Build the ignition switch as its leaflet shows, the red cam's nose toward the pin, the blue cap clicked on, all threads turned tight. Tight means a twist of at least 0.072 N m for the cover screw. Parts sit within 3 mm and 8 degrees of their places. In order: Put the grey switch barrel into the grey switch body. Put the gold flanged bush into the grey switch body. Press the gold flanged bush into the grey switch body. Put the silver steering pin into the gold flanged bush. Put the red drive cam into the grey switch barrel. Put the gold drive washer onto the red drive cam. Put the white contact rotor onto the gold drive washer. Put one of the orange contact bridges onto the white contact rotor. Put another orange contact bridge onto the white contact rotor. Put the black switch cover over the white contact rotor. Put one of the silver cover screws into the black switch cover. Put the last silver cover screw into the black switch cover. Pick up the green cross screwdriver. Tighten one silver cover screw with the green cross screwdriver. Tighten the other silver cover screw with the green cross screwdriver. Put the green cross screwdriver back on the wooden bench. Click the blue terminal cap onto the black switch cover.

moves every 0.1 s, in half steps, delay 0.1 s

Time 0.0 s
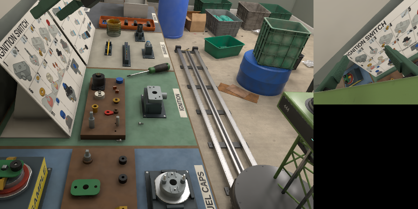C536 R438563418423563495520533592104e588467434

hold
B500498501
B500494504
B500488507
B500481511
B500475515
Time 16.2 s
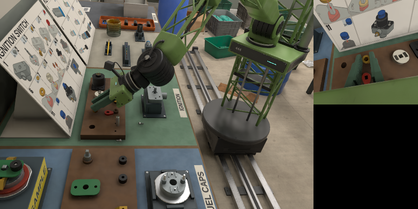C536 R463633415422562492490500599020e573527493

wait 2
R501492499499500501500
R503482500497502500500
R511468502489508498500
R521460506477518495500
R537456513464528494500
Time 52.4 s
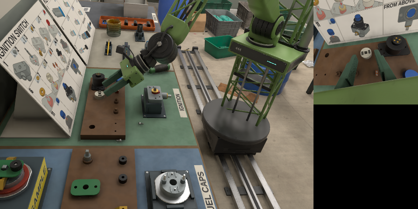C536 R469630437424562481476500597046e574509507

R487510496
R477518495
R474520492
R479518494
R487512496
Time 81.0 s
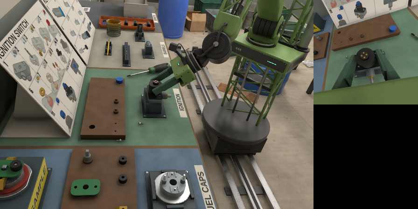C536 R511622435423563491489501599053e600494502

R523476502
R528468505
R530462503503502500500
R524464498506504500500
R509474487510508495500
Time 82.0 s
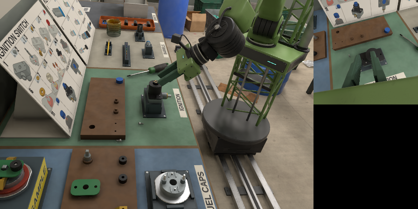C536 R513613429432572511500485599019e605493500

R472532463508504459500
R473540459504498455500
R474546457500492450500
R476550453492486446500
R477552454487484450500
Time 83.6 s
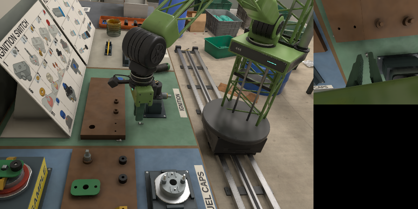C536 R502637409500600500474500597016e571531491

R501508501501498499500
R500518503
R499530501501498499500
R500532500
R501528499
R500518500
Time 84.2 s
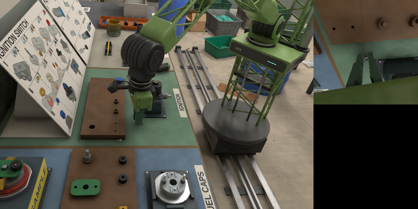C536 R502642409501600501473499596016e570534490

R500508500
hold
hold
R500500500500500500484
hold
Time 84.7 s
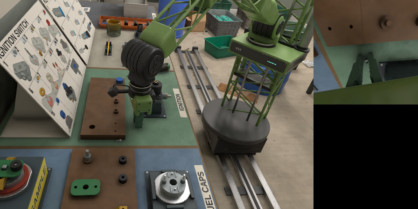C536 R502645409501600501473499596016e570535490

hold
hold
hold
hold
R500492500499502499500
R501480501497506497500
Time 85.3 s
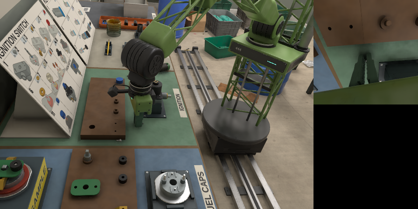C536 R502645409501600501473500596008e570535490

R503460506494522492500
R509444508491540483500
R513428512483562474500
R518422516480580465500
R518424519483590457500
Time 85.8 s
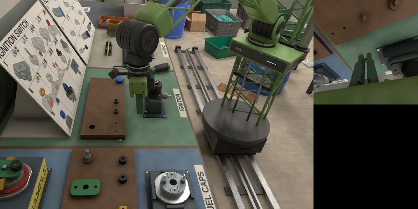C536 R504631411513598488511510599008e569527496

R516430518485592451500
R516434518490592447500
R516436518491590442500
R513444518493586437500
R512450519496584434500
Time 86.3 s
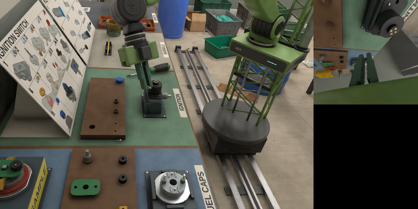C536 R509612416534584457584494554008e566512512

R512456519499582431500
R512458519502578428500
R509466519503574423500
R506472520503572421500
R506476520504570419500
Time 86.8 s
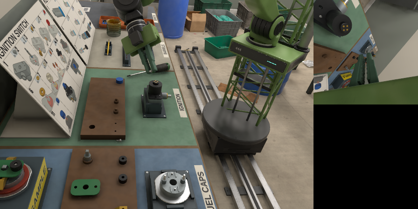C536 R512601421539558429575435488008e564503525

R505484521504566419500
R504490523503564418500
R502496521503562415500
R501504523502558412500
R501508525501556411500
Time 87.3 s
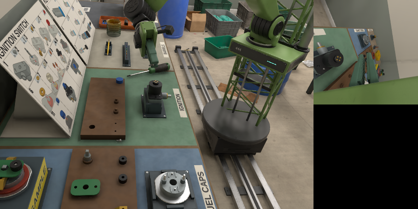C536 R513598427525535410490408462008e565497533

R498516526500556412500
R501522525498556411500
R500532527497554410500
R500540527494554412500
R497550524494550421500
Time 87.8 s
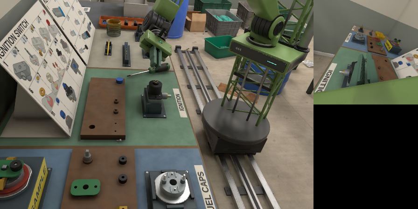C536 R512604434498522403412454491008e566494534

R499556521495542432500
R499556516495528452500
R500550508496518472500
R500538503498508487500
R501524501501502496500
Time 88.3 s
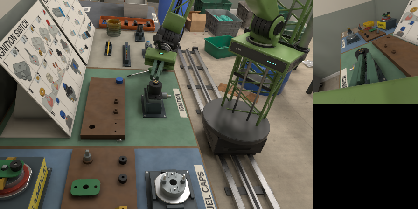C536 R512618439481523405402500520008e565499530

R500510500
R500502500
hold
hold
hold
R500500500499500501500
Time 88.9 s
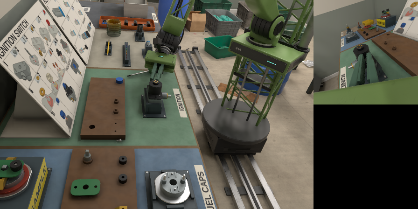C536 R512620439481524405402500520008e564501529

R500502500
R500504500497500500500
R500506500
R500510500
R500512500
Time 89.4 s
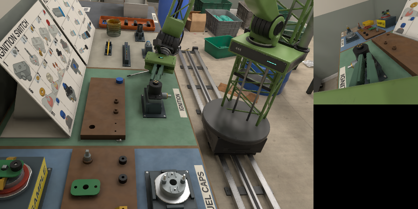C536 R512621439480522404402500520008e563502528

R500510500
R500506500
hold
R500502500
hold
hold
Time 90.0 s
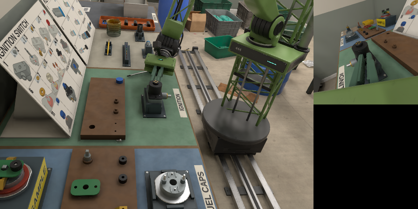C536 R512623439480522404402500520008e562503527

R500500500500500500510
R500500500500500500507
hold
hold
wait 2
R502498507
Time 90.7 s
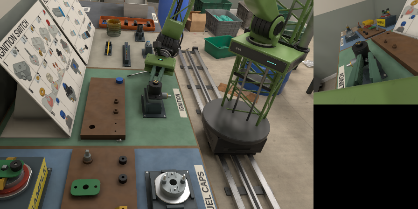C536 R512623439480522404402500520015e562503527

R503494517
R505486530
R507480537
R508476535499496499500
R505472524497488494500
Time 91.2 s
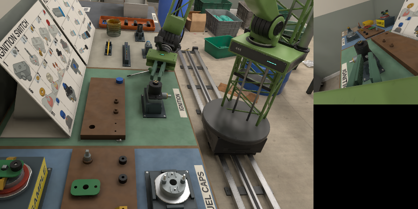C536 R514620446481522404402500520015e562500531

R501470496497476489500
R496468466497464486509
R492472444499456483500
R488478431505450483500
R487484425514450485500
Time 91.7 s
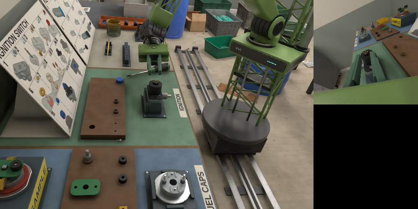C536 R513612439512521403401512490024e559501535

R486494427524452489500
R485502431531456496500
R481512433538460503500
R479516434544468508500
R475522436550476514500
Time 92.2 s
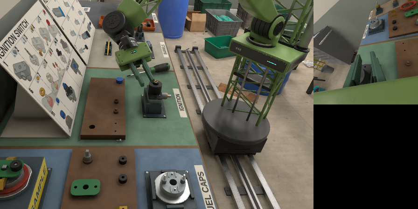C536 R508612419550544426414526457024e553516524

R472528439552484518500
R468536437553492525500
R467538439552500532500
R462542435549510538500
R458548434550518543500
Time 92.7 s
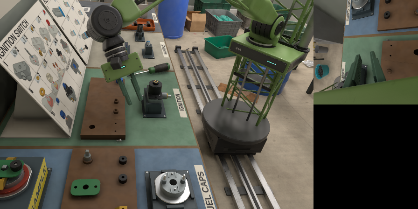C536 R501619405545579459413529460024e555535505

R460552438547522544500
R463552443538524541500
R470548456528522534500
R482540470519516523500
R490530485512508514500
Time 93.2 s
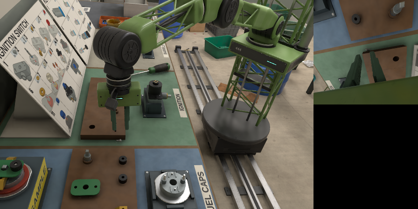C536 R490633388505599491401504487024e562562483

R496522493
R500510500
hold
R500502500
hold
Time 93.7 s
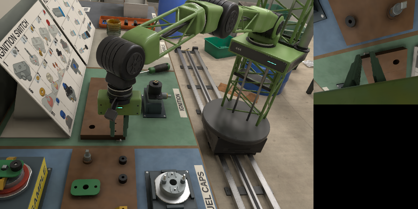C536 R489636387501600494401500490024e563570480

hold
hold
R500510500
R501520499
R500530497
R500532497
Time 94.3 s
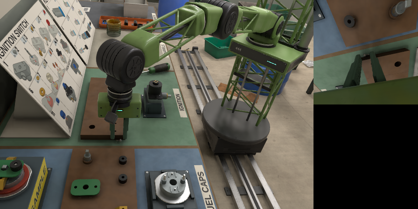C536 R489639387501600494401500489024e563571479

R500528497500502500500
R501516499
R500508500
hold
R500502500500500500476
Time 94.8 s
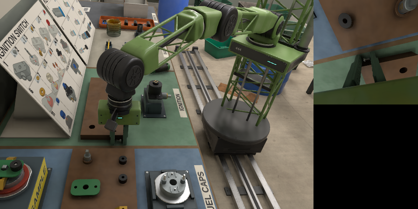C536 R489644387501600494400500490024e563573479

hold
hold
hold
hold
hold
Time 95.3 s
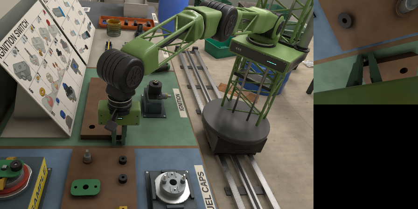C536 R489645387501600494400500490015e563573479

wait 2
R499492499
R500482500
R501468501
R504458504501498499500
R517462511504490496500
R530476517505484494500
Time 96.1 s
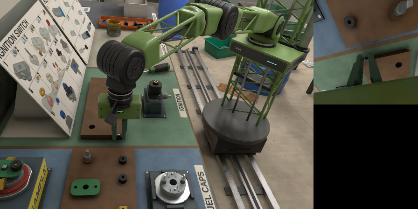C536 R490638387501600494401500490015e563571479

R539490523504478496500
R543506527501476499500
R545512528500474500500
R549516529499472501500
R555528532496468502500
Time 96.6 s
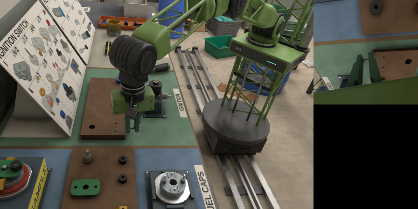C536 R500637393504600497405503470015e568551483

R552528529494472503500
R535524521496480502500
R517522511499490501500
R506514505500496500500
hold
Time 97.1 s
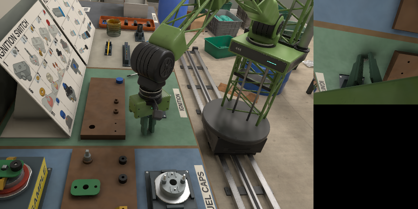C536 R511644399503600495413500450015e574535486

hold
hold
hold
R500502500500500500510
R500502500500500500507
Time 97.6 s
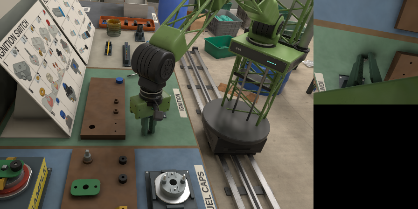C536 R511644400503600495414500450015e574535486

hold
R499502499
hold
hold
R500492500
R500484500500498500500
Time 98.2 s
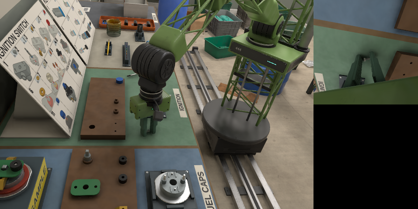C536 R511644400503600495414500450022e574535486

R499476501503486506500
R499474504508468512500
R499478507513444521500
R499484510519426526500
R500492508525412529500
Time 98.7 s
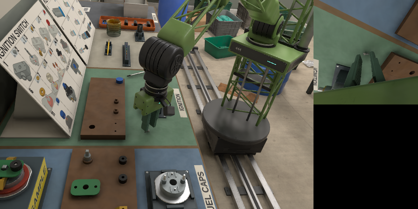C536 R510638401492600501434496425022e578532486

R499496510531404529494
R499496507535402527500
R499494504538402524500
R500494506542404523500
R500496506546406521500
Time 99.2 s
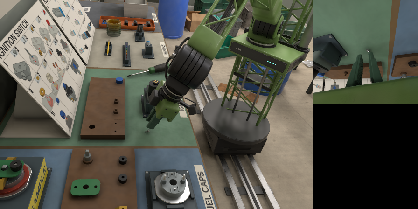C536 R510637403463592510516517403016e588525483

R502494504550406519500
R501494501552408518500
R501494501553410516500
R503496503556410516500
R504496501559412516500
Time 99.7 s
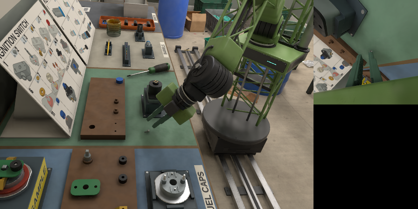C536 R510636404439579507573559466016e596521481

R506494500559414516500
R506494500561414516500
R506494500563416518500
R507498498563418518500
R507498498563418518500
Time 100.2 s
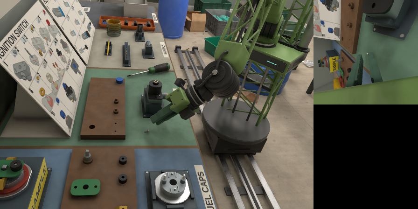C536 R512634403426567494551561560016e600515483

R507496498563418520500
R507498498564420522500
R507500498560428520500
R504504496549440518500
R498508496534458513500
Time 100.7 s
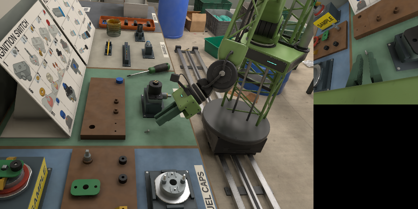C536 R514634403425562477482514597016e601511486

R496512496520474508500
R493510496510488504500
R493508496503496500500
hold
hold
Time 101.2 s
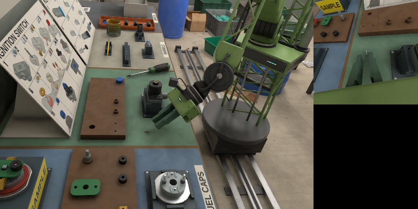C536 R512636402426562472465500594016e599512486

hold
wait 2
R493506499
R487512496501500499500
R479520494
R476520491500502497500
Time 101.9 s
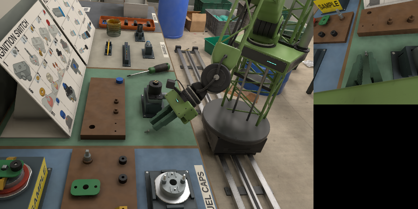C536 R510638401427563473465500594016e597513486

R479518494
R487510496
R494504497
hold
hold
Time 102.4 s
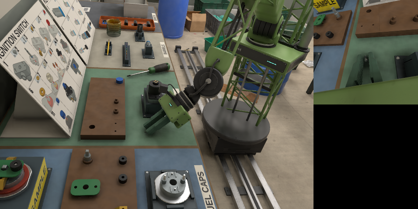C536 R506641400427563473466500594016e594517485

hold
R500500500500500500484
hold
hold
hold
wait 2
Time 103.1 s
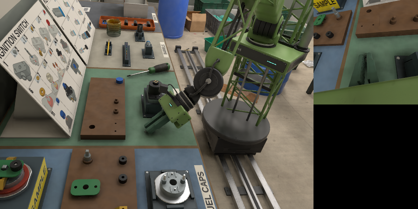C536 R506641400427563473466500594008e594517485

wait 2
R500494500500502500500
R500486500496506499500
R500476506484520496500
R499474510471536493500
R499476516456556489500
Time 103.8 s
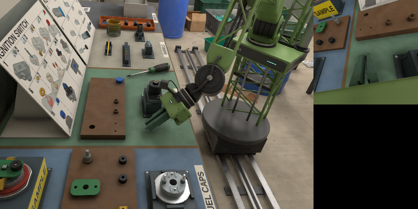C536 R506638401426563476476509597008e595516485

R499480521444572486500
R499482524437580488500
R501484523435584491500
R502486524435584494500
R502486524435584494500
